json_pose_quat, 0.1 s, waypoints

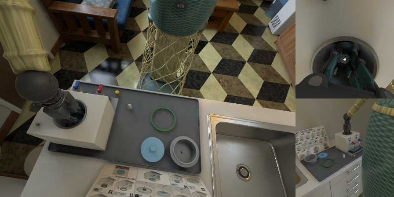R 792 -304 157, 0 0 -100, -98 -17 0, 23. Base. Camera 919 -3 708, -46 -6 -88, -24 97 6
{"arm": {"position": [0.792, -0.304, 0.157], "rotation": [0.001, -0.766, 0.643, 0.001], "gripper": 0.023}, "base": [0.000, 0.000, 0.000]}

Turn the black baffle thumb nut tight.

{"arm": {"position": [0.792, -0.304, 0.158], "rotation": [0.001, -0.674, 0.739, 0.002], "gripper": 0.021}}
